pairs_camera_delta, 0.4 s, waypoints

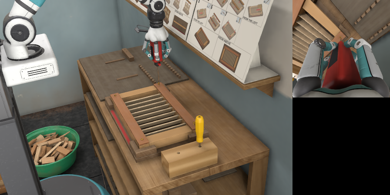R 53 -190 1650, 5 84 54, 98 -14 13, 39, tips 0 -29 146, 27 -12 147, 21 19 145, -5 25 144, -23 -2 144. Base. Camera 882, -8 -86 -50

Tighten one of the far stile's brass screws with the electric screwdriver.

position x=+0 y=+2 z=+0 rotation rx=+0.0 ry=-0.5 rz=-0.2 grip=-15 thumb thumb_x=+0 thumb_y=+29 thumb_z=-16 index index_x=-40 index_y=+13 index_z=-28 middle middle_x=-23 middle_y=-29 middle_z=-24 ring ring_x=+16 ring_y=-32 ring_z=-25 little little_x=+32 little_y=+7 little_z=-23 | base forward=+0 left=+0 turn_left=+0.0
